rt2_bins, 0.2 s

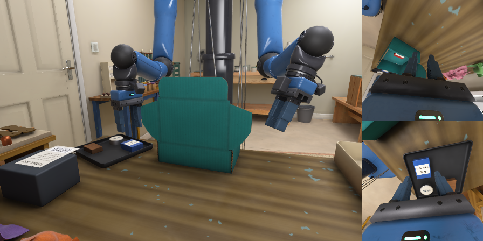R 484 -230 84, 0 0 -100, 92 -40 0, 60. L 524 218 126, 23 -36 -91, 89 45 5, 28. Base. Camera 1119 135 288, -93 -27 -26, -27 96 -2

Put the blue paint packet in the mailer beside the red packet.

0 129 129 109 127 129 128 91 128 128 128 128 128 128 179 128 128 128
